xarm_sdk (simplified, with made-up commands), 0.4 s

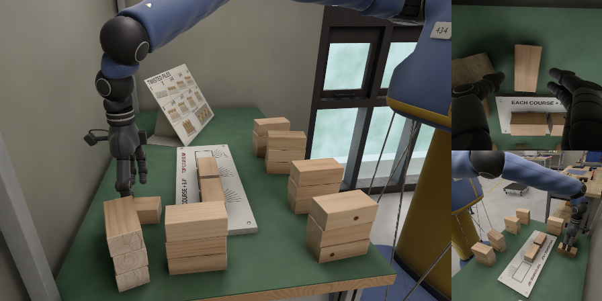R 990 -109 91, -1 0 -100, -22 -98 0, 85, tips 0 -54 177, 15 53 178, -15 54 178. Base. Camera 961 539 486, -29 -86 -43, -95 32 0
arm.set_servo_cartesian([989.8, -109.3, 91.3, 179.9, 0.4, -12.7])
arm.set_gripper_position(475)
arm.move_thumb(0.0, -54.5, 177.0)
arm.move_index(15.2, 52.7, 178.4)
arm.move_middle(-15.2, 53.7, 178.4)
base.move(0.0, 0.0, 0.0)

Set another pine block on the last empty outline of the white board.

arm.set_servo_cartesian([990.9, -108.3, 73.5, 179.6, -0.2, -13.7])
arm.set_gripper_position(418)
arm.move_thumb(0.0, -49.5, 177.0)
arm.move_index(15.2, 47.7, 178.4)
arm.move_middle(-15.2, 48.7, 178.4)
